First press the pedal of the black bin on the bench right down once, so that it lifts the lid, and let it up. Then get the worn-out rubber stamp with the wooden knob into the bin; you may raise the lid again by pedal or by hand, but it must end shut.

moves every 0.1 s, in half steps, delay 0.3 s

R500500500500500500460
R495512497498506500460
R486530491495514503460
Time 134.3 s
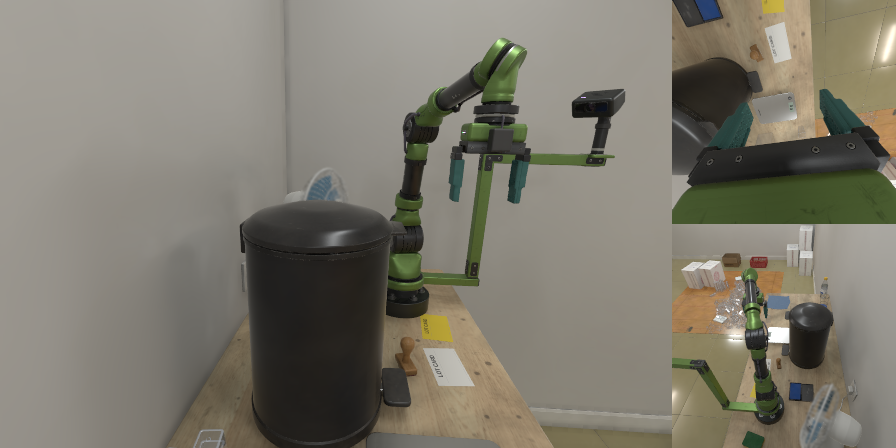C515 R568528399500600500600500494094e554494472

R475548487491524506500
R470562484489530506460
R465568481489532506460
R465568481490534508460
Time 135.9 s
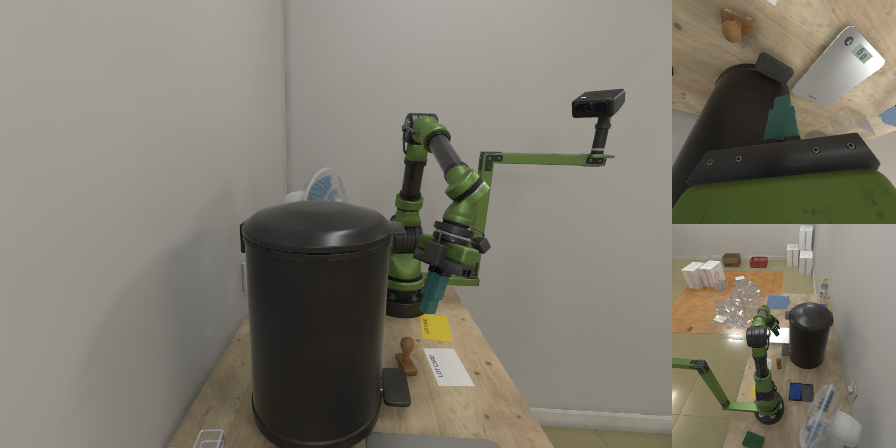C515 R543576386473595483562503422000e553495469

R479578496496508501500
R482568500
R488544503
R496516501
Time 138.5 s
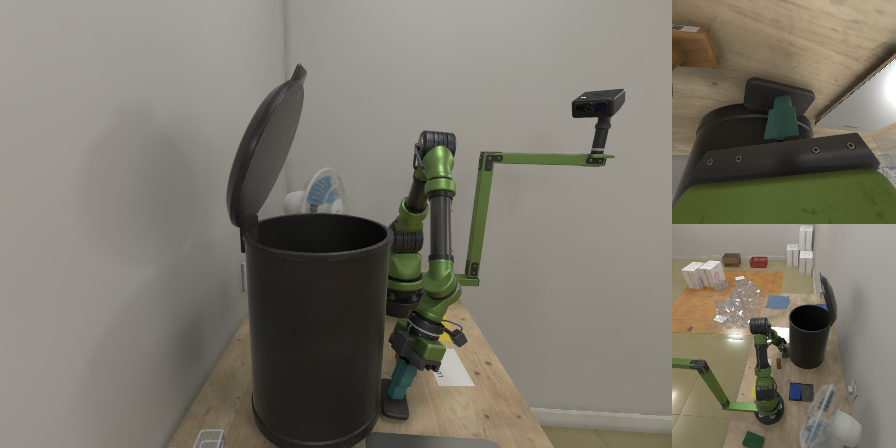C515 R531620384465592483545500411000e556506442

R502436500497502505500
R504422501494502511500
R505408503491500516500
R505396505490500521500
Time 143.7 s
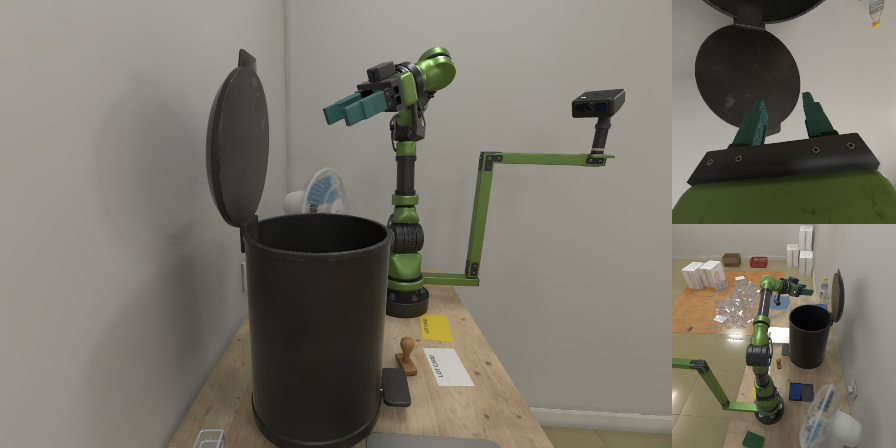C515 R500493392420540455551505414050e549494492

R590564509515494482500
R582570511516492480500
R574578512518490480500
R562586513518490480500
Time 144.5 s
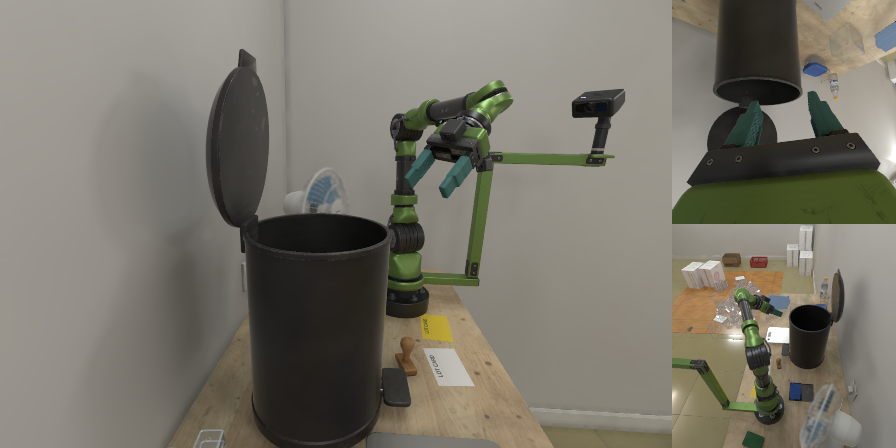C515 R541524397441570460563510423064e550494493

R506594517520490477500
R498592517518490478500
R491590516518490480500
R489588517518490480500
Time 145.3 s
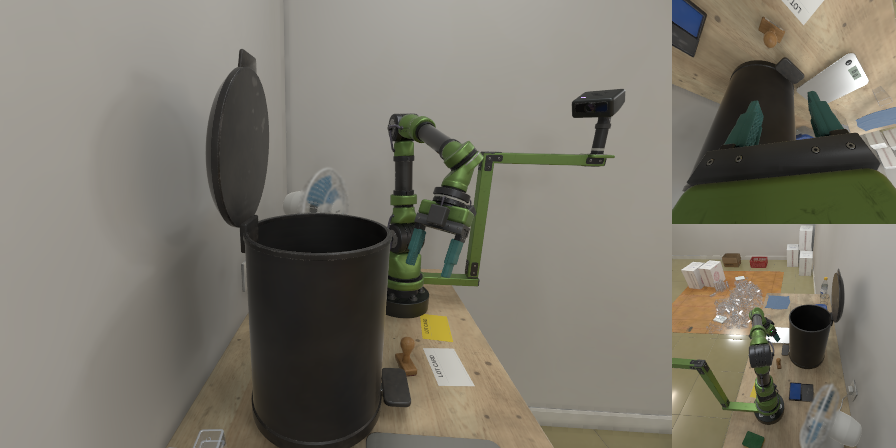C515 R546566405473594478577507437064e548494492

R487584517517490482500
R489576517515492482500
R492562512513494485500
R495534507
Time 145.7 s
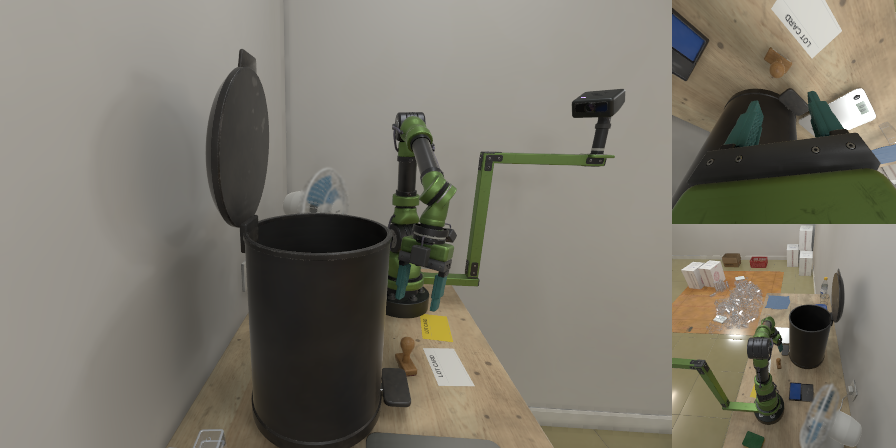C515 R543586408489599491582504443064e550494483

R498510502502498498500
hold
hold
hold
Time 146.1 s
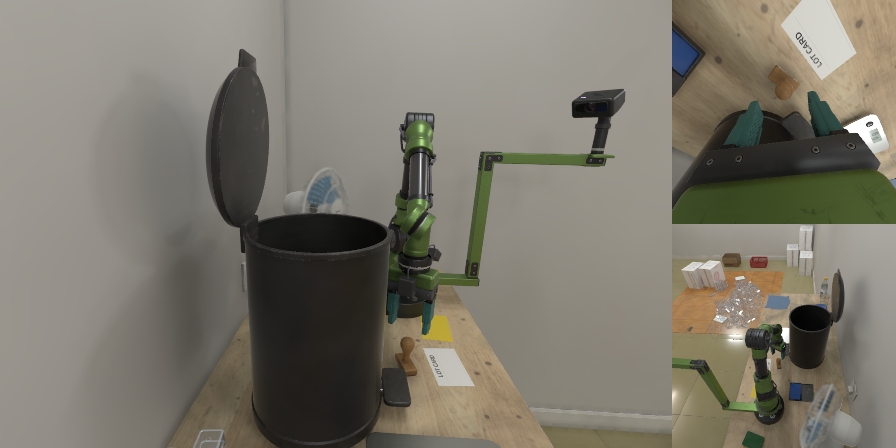C515 R542599411500600500585500448064e553494472

hold
R500498500
hold
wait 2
R500514500500500500488
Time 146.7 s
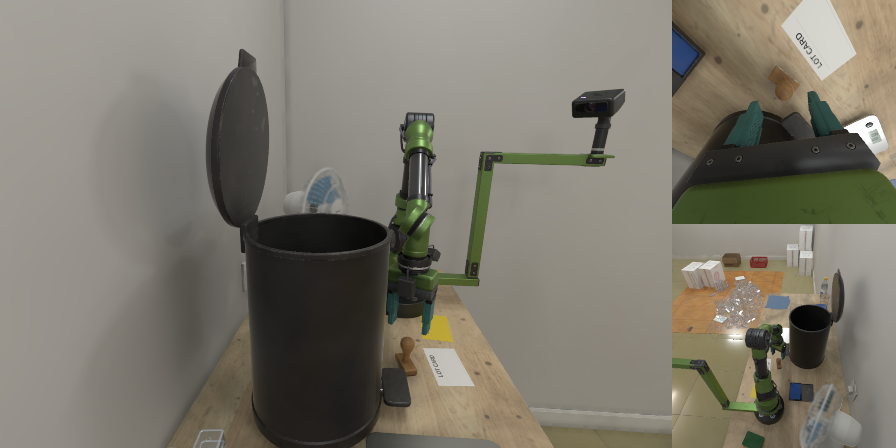C515 R542599411500600500585500448064e553494472

R500530500
R500540500
R500544500
R500542502
R500534500
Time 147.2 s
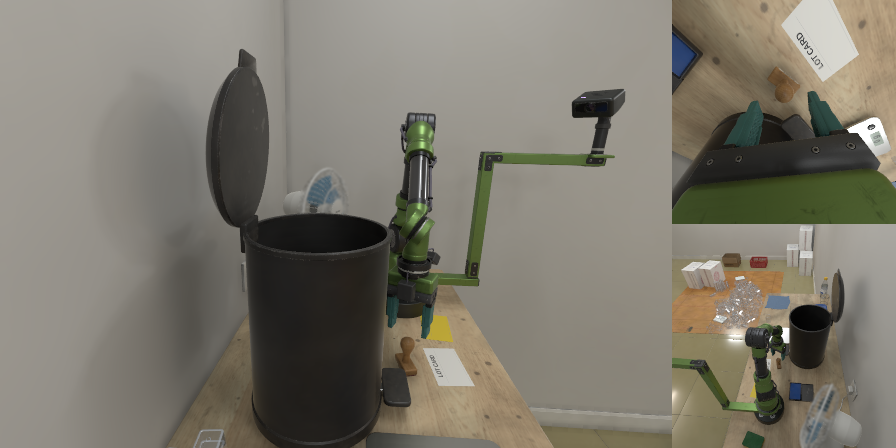C515 R542601411500600500585500448064e553495469

R500520500
hold
hold
R500498500500500500460
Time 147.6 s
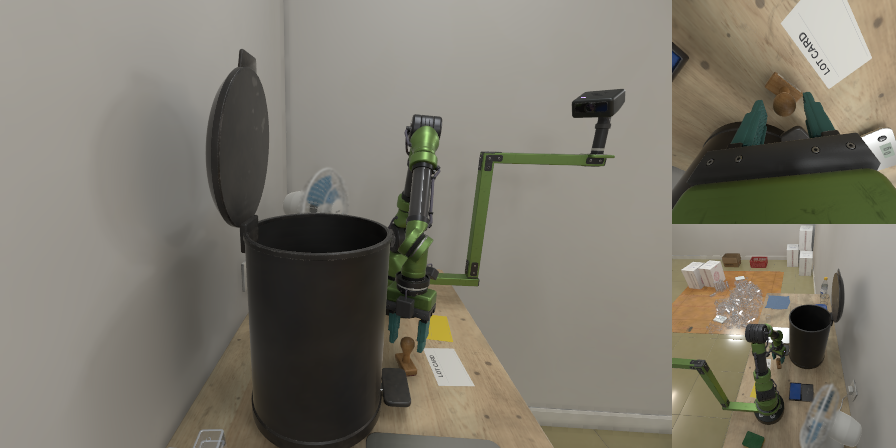C515 R542611411500600500585500448052e555497462

R500500500500500500460
R500500500500500500460
R500500500500500500460
R500500500500500500469
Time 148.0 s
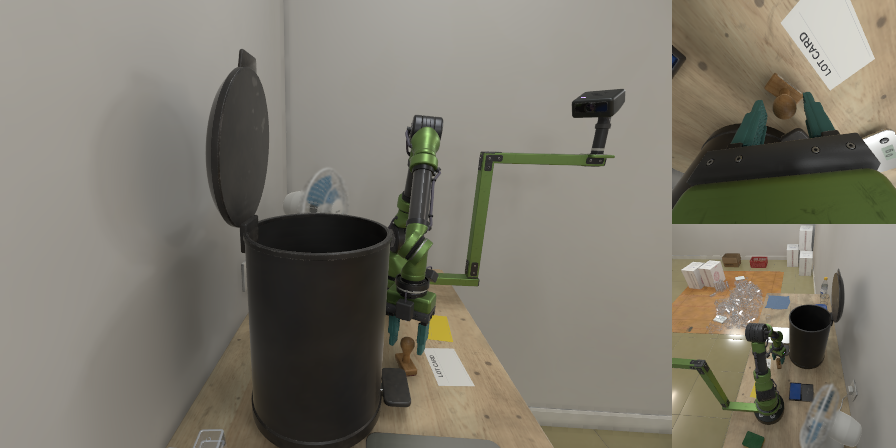C515 R542612411500600500585500448050e555497462

hold
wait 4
R500470500
R498436498
R498410498
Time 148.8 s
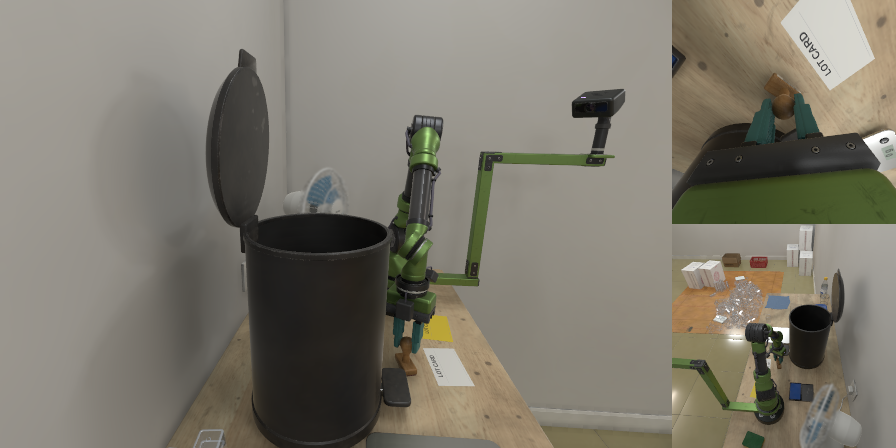C515 R542612411500600500585500448029e555497462

R495398497
R493392495498500502500
R491390496497500503500
R490390494495500503500
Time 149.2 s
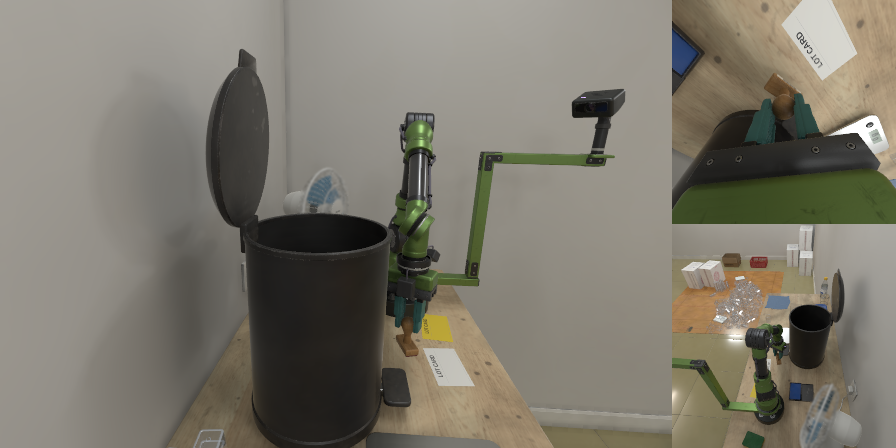C515 R541597411500600500585500448029e553495471

R490392492495500503500
R488392492495500503500
R488392492495500503500
R488392492495500505500
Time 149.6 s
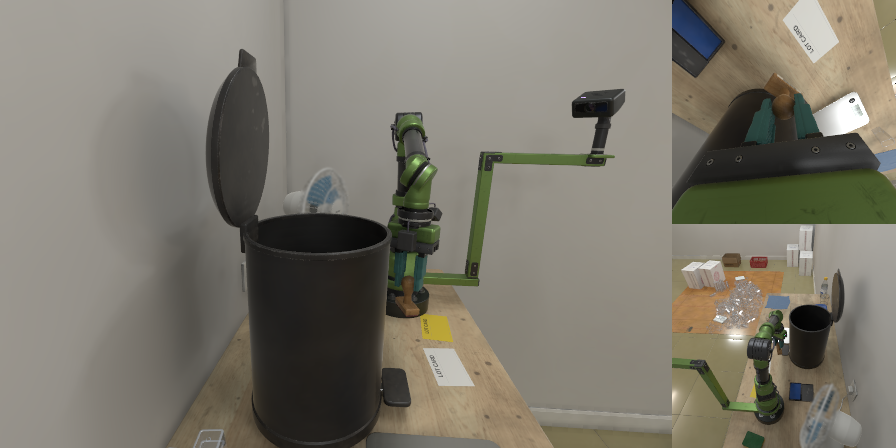C515 R539572410498600496585500448029e549494485

R488392492495500505500e493500504
R488392492495500503500
R486394491495500503500
R472398486495500503500
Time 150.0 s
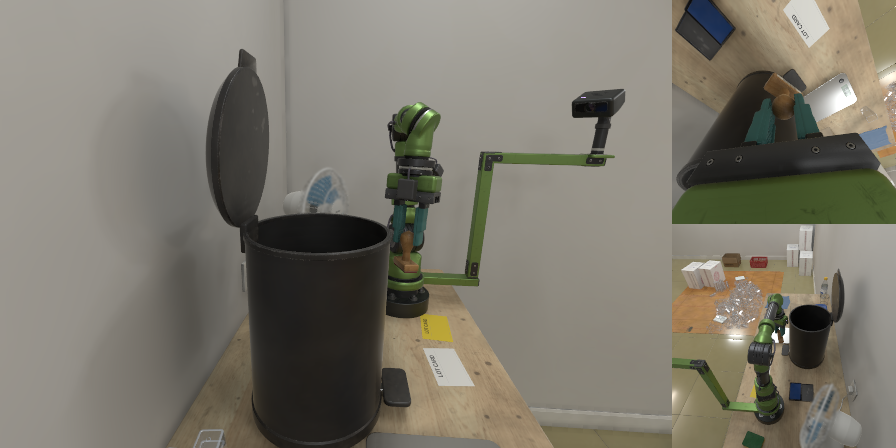C515 R536548408495600492585500448029e548494490

R458408476495500503500
R435436463495500505500
R414464453495500505500
R405488447
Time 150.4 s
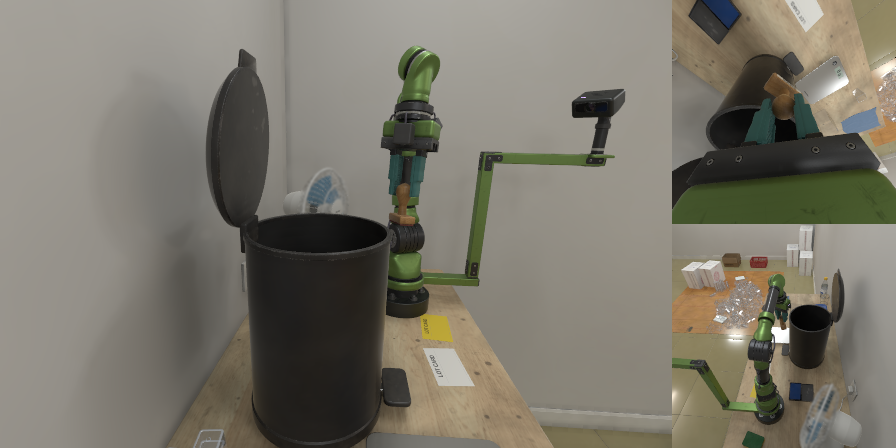C515 R532524406493599487585499447029e548494487

R402504446497498503500
R401512448
R403512450497500503500
R414510455
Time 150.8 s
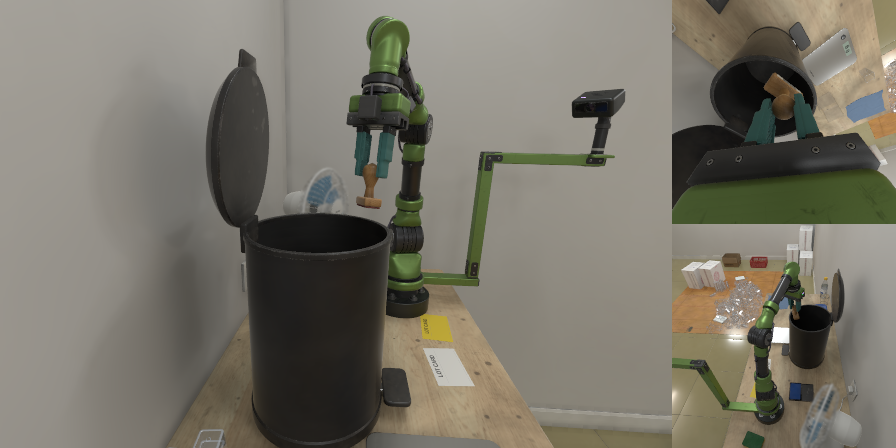C515 R513517395491598485585500448029e551495469

R433508465
R463504479
hold
hold
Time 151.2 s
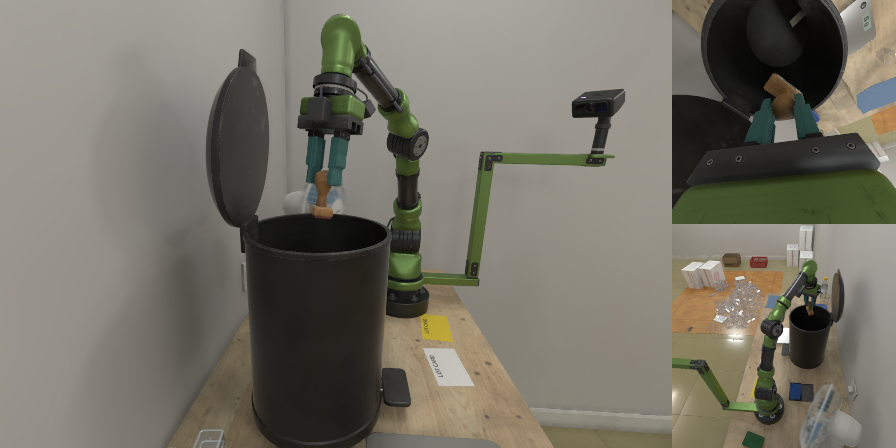C515 R494520385490598483585500448029e542503449

R500500500498500500500
hold
hold
R500526498502500500500
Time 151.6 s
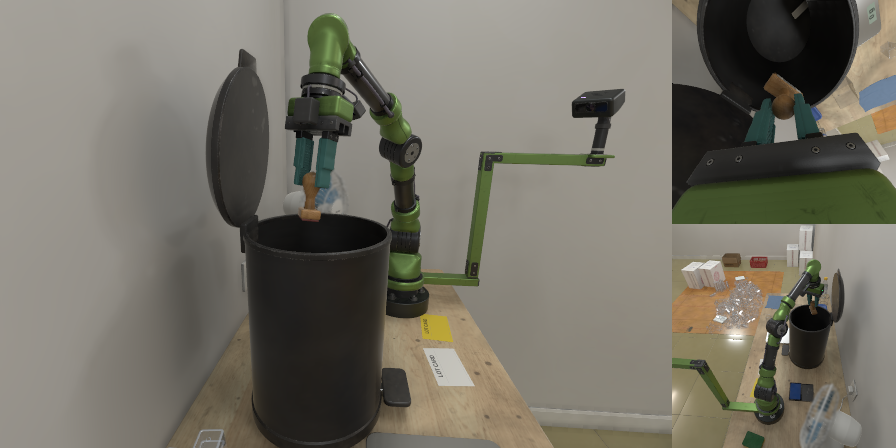C515 R491520383489598483585500448029e537506445

R497556495504500499500
R496578493503500497500
R496590493503500497500
R496598491505500497500
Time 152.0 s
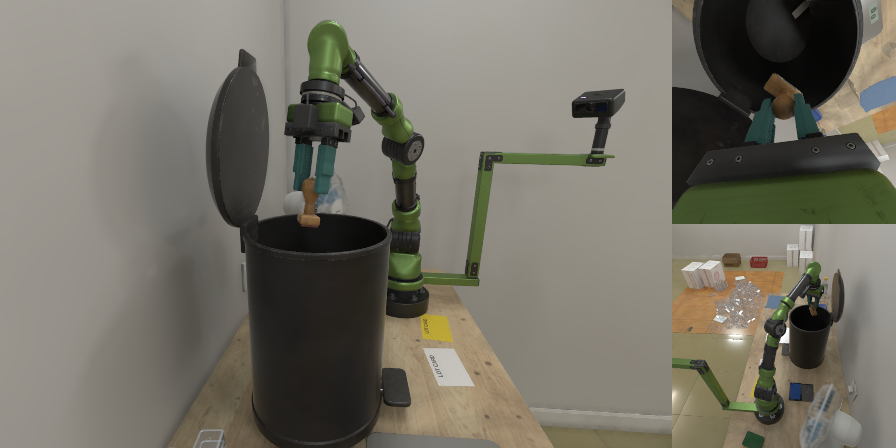C515 R491524383490598483585500448029e539505446

R494598491505500497500
R494598491505500497500
R494598493505500497500
R497598497505500497500
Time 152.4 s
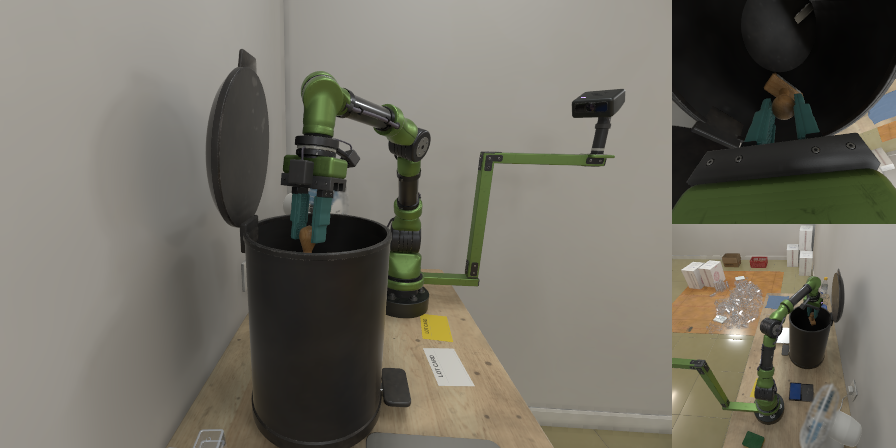C515 R490542381492599486585500448029e543503448

R500598500507500496500e504516472
R502598502507500496500
R503600503509500496500
R501598506509500494500
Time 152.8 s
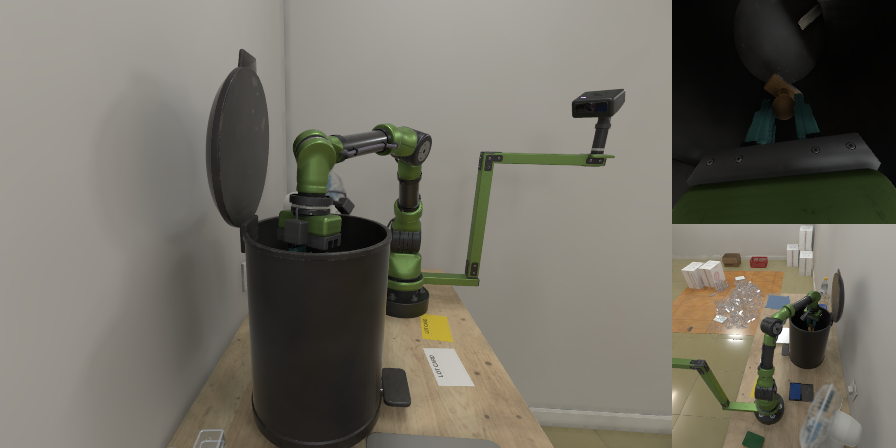C515 R489567380495599491585500448029e543505444

R501594506507500494500
R503580503505500497500
R502564502503500497500
R500548502
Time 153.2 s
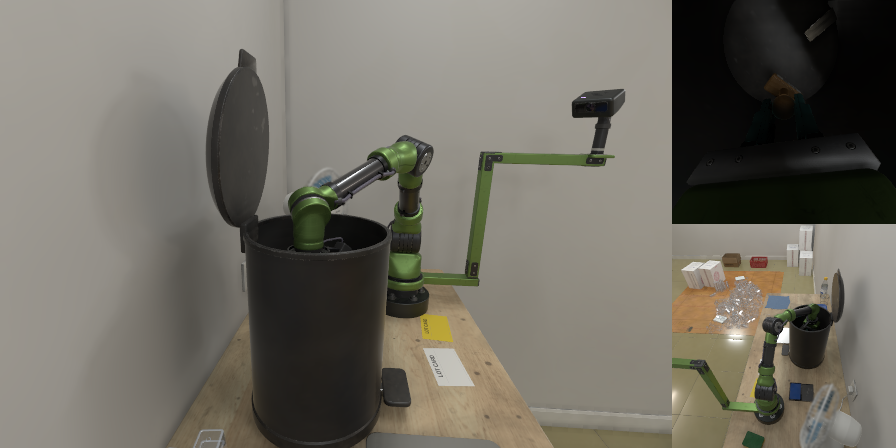C515 R489589381499600498585500448029e542510437

R500534500
R500518500
R500504500
hold
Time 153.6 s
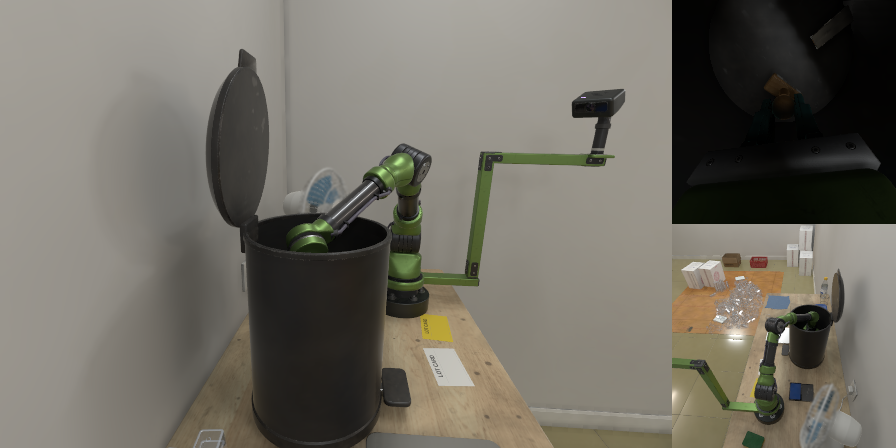C515 R489601381500600500585500448029e540515432

hold
R500498500500500500522
hold
hold
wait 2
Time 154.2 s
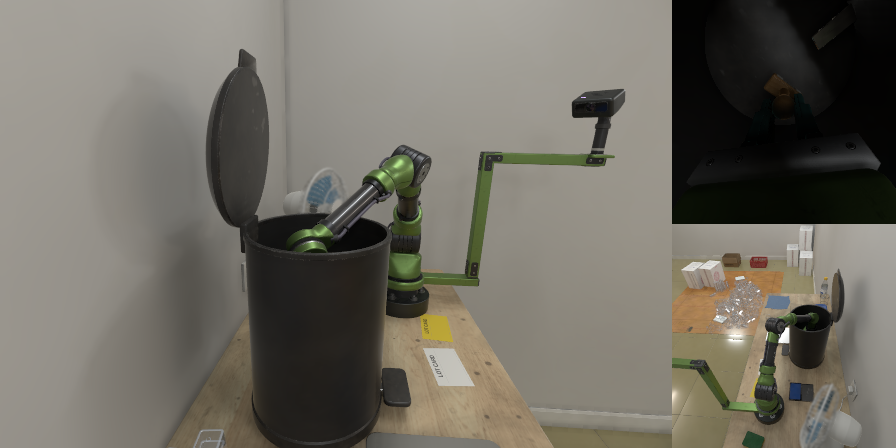C515 R489604381500600500585500448029e540515432

hold
hold
hold
R500484500
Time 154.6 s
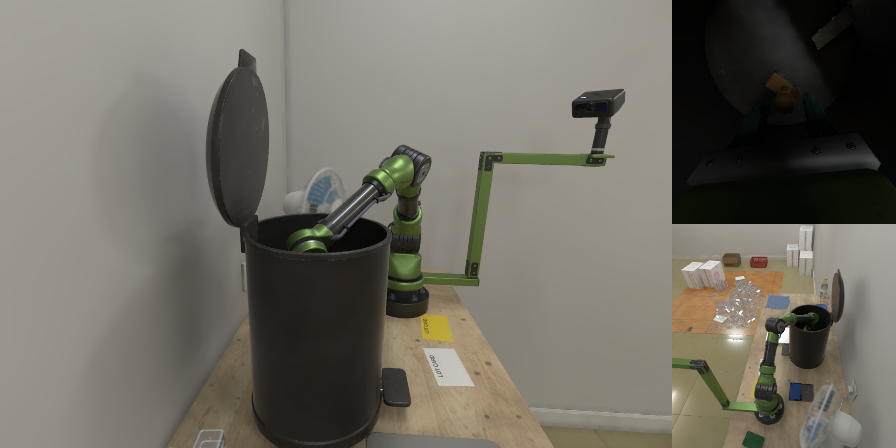C515 R489604381500600500585500448051e540515432

R500456500
R500428498498500502500
R497406497495500505500
R497396495491500506500
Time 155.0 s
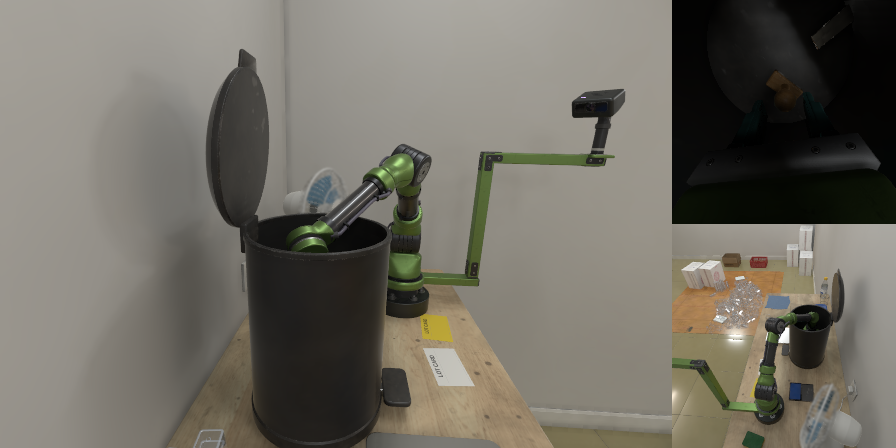C515 R489601381500600500585500448051e540515432

R497392495491500506500
R499392496491500506500
R502394498490500508500
R504394501488502511500
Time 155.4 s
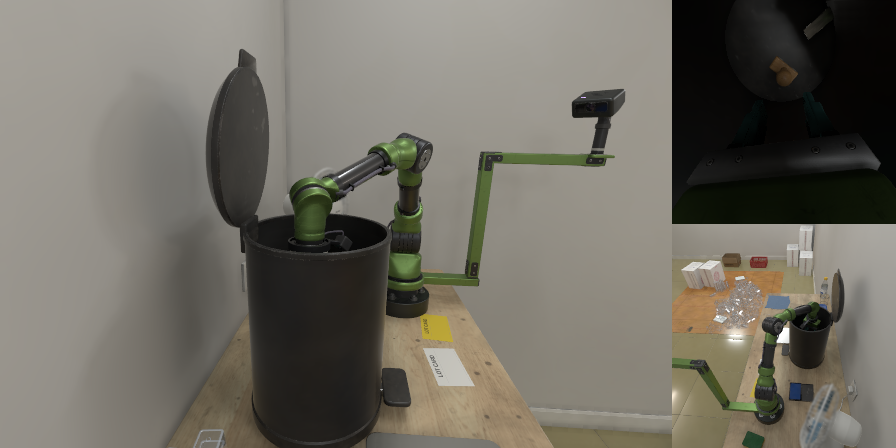C515 R489583380497600496585500448051e542509439

R509394504488502511500
R511394506488502513500
R514394507486504513500
R514396515487504515540
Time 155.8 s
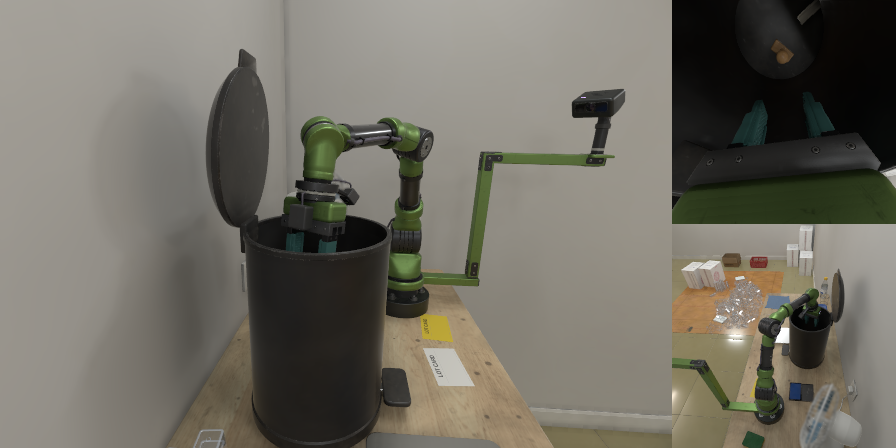C515 R489559380490599487585501447051e544503447

R512398526487504517540
R505404542485504518540
R499414560487504517540
R493424571487504517540
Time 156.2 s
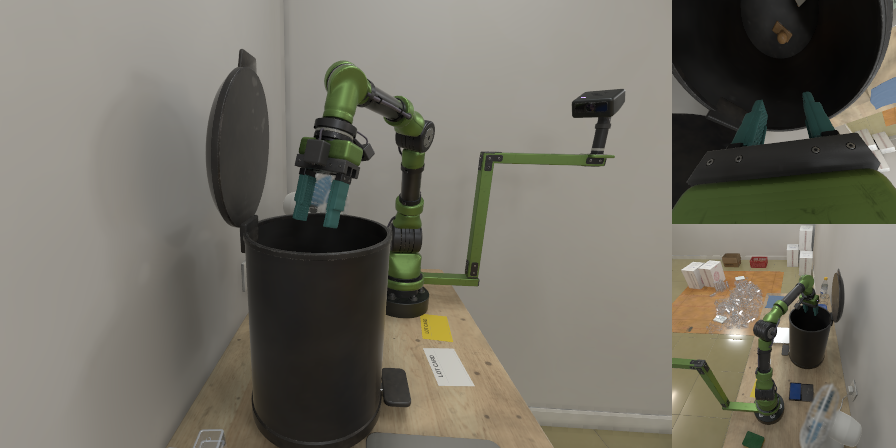C515 R493532383478595477583506445051e547499456

R491430580487504517530
R485434583489506517500
R479434582489506517500
R466432569487506517500e487504560
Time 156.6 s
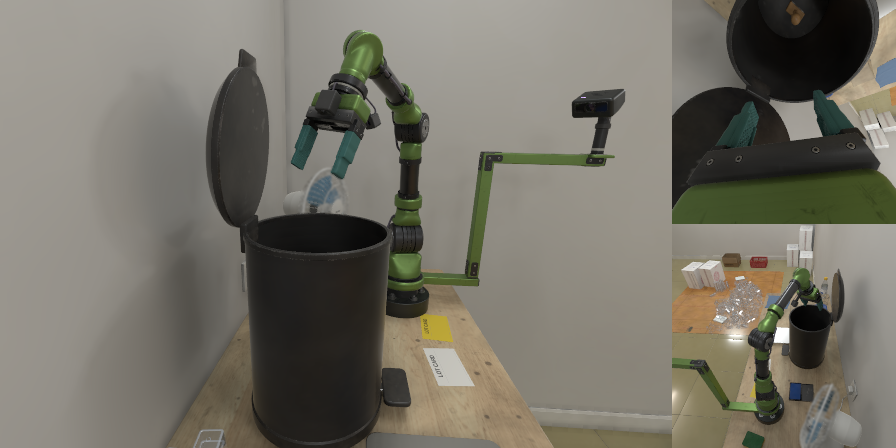C515 R492515395466589469580510441078e549494473

R444430551488506519500
R433436531489504517500
R436448514493504514500
R456466504494504510500
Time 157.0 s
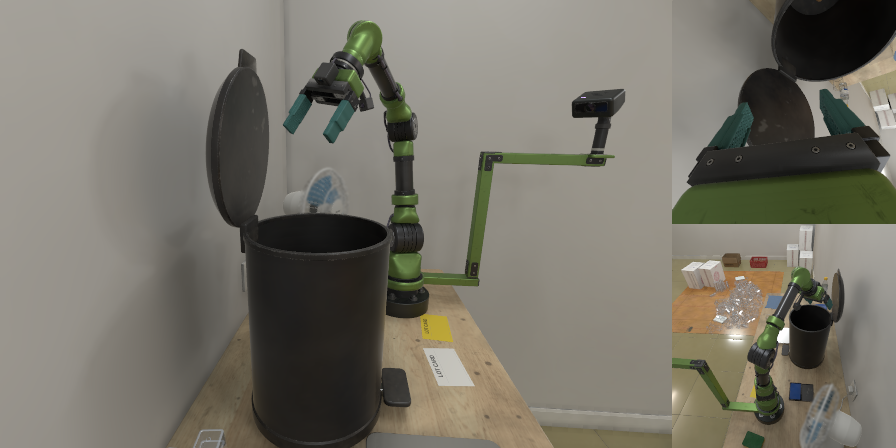C515 R485498413452579461576515436094e547494491

R480486500497502505500
hold
hold
R500500500
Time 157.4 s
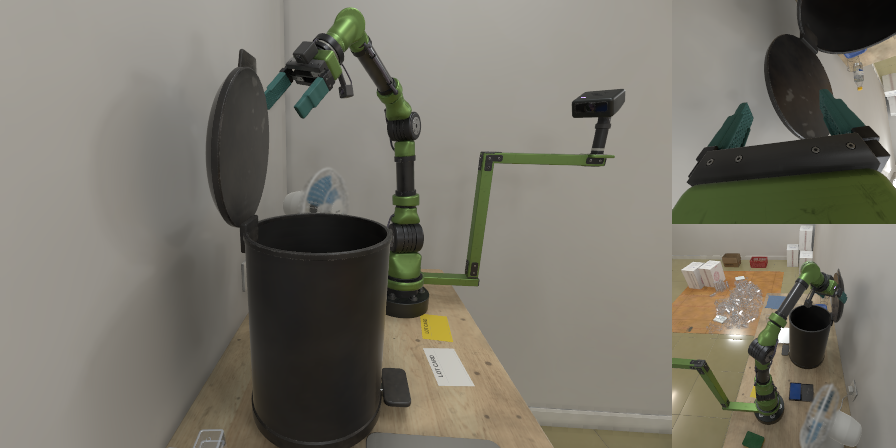C515 R474488416444572459572518433094e547494487

R493508495
R481524486
R473538479
R466544477
R466544475
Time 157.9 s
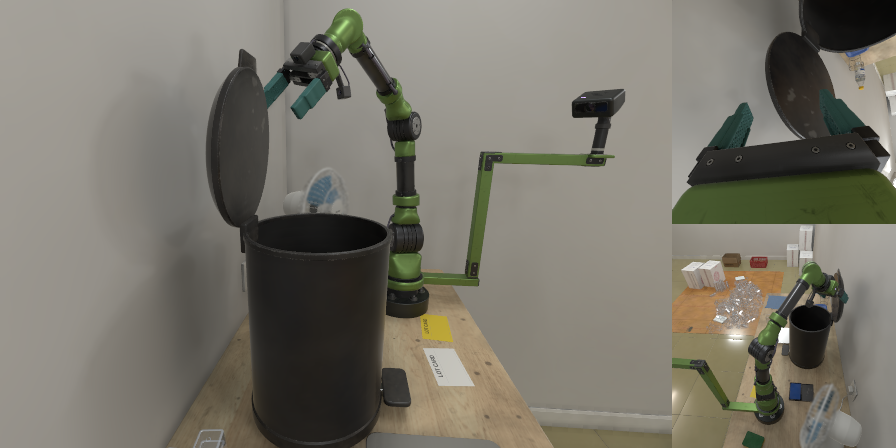C515 R473489416444572459572518433094e547494486

R468540476
R490528482
R527514490
R552504495
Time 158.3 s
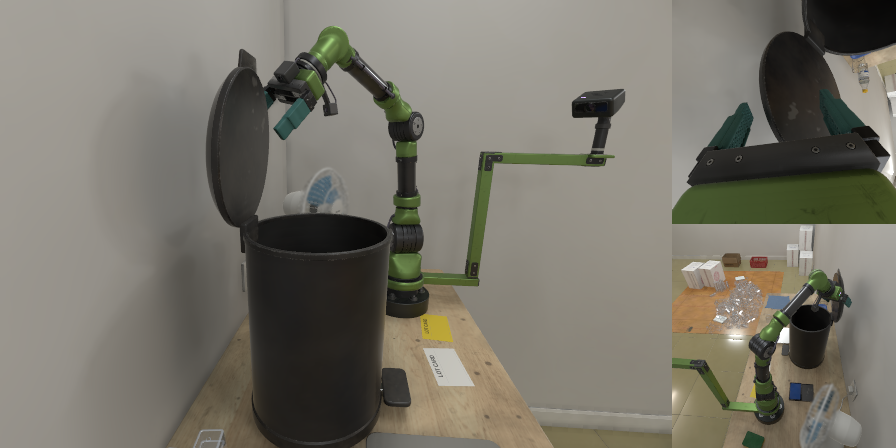C515 R465499410444572459572518433094e547494482

R563502497
R567500496
R569500495
R571486505
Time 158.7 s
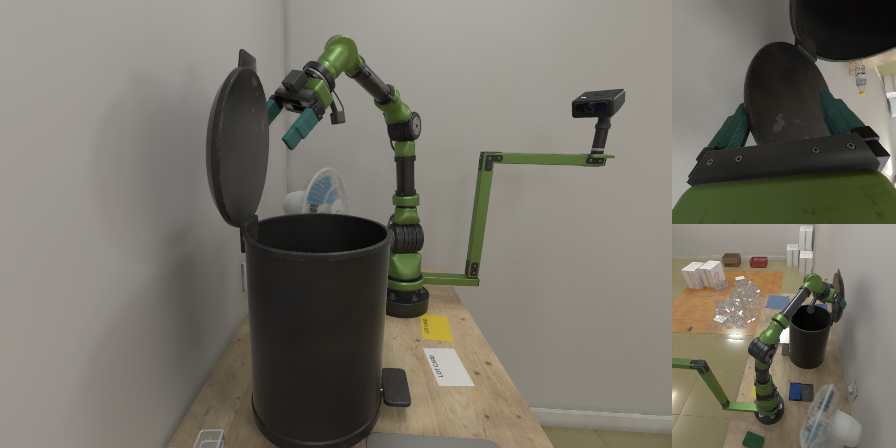C515 R471502408444572459572518433094e547494486

R574460521
R575442533
R576434537
R569438534
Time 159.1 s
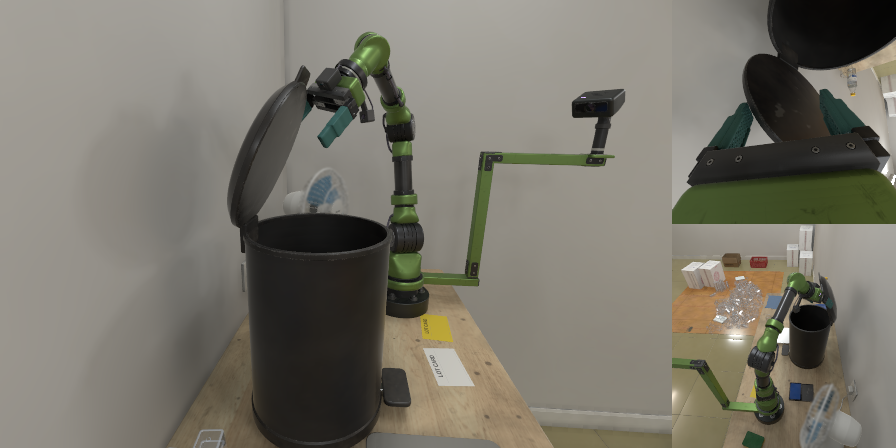C515 R487500409444572459572518433094e546495495

R557448528
R539464518
R516486507
R502498502
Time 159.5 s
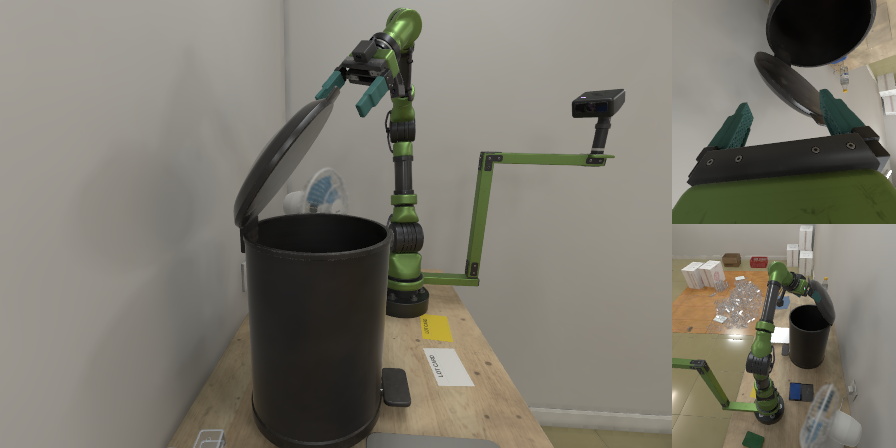C515 R503486417444572459572518433094e548495498

hold
hold
hold
hold
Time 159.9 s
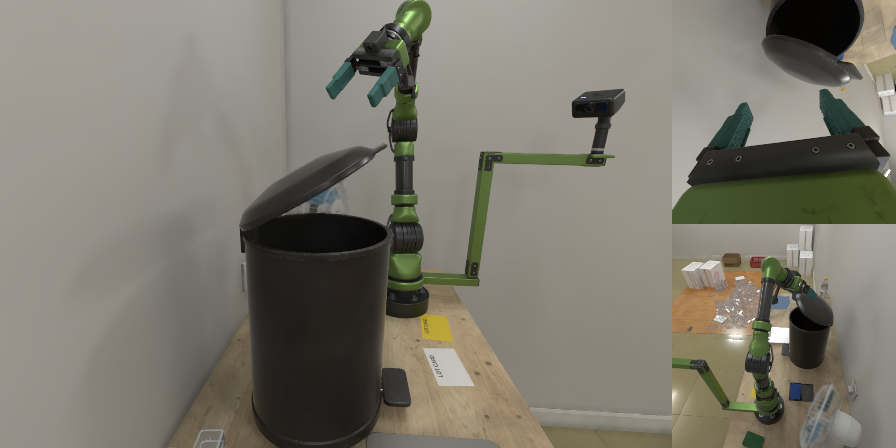C515 R506483418444572459572518433094e549495498

hold
R498500498
hold
R500500500
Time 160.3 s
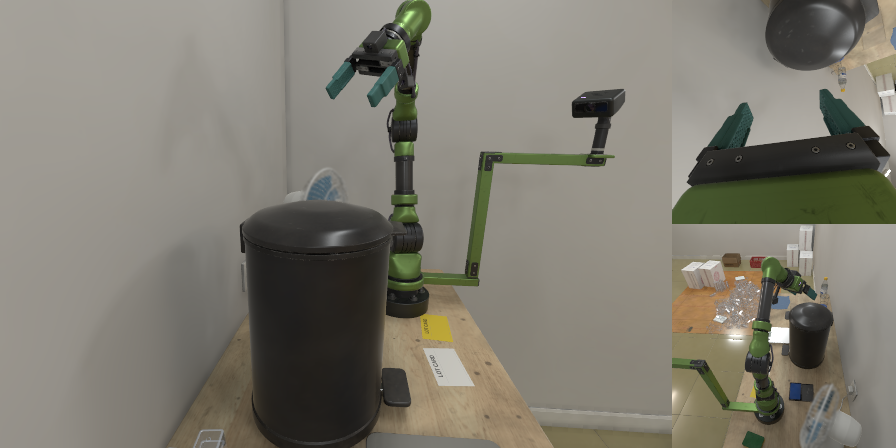C515 R506483418444572459572518433094e549495498

hold
hold
hold
hold
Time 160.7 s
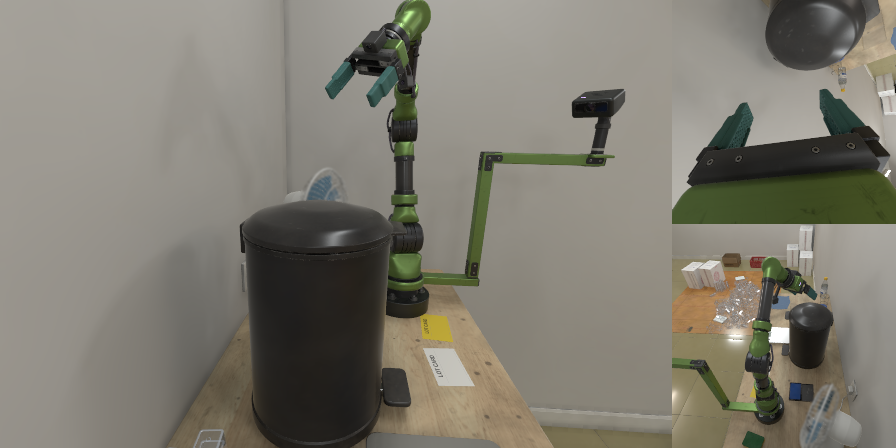C515 R506483418444572459572518433094e549495497

hold
hold
hold
hold
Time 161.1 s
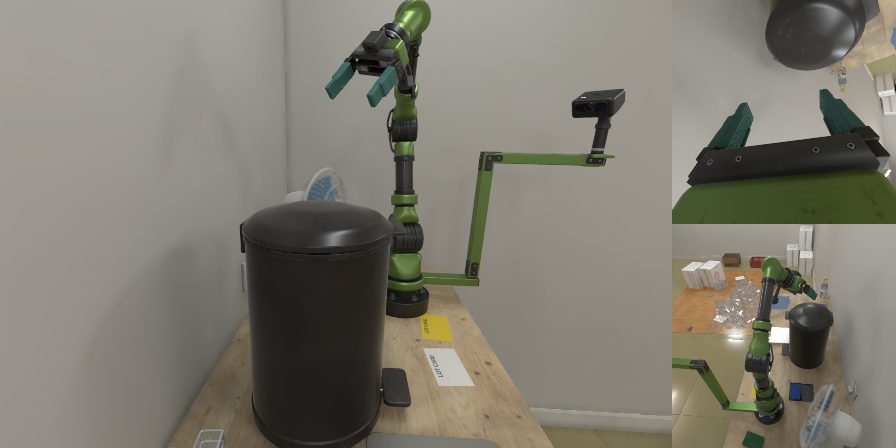C515 R506483418444572459572518433094e549495498

hold
hold
hold
hold
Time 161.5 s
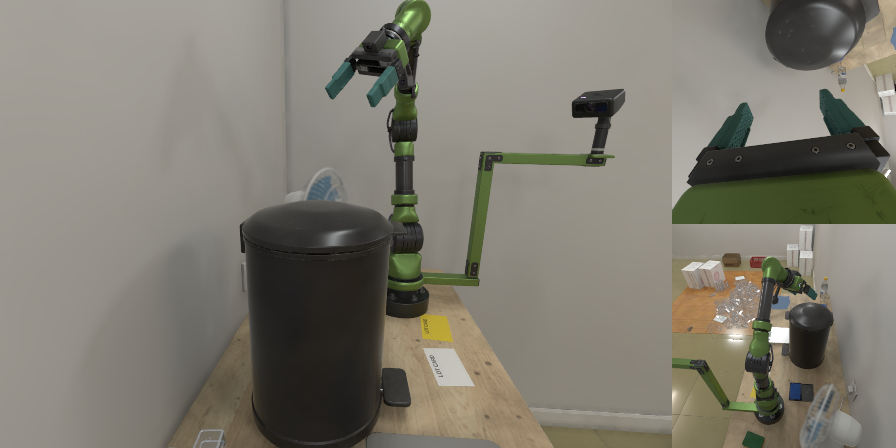C515 R506483418444572459572518433094e549495498

done
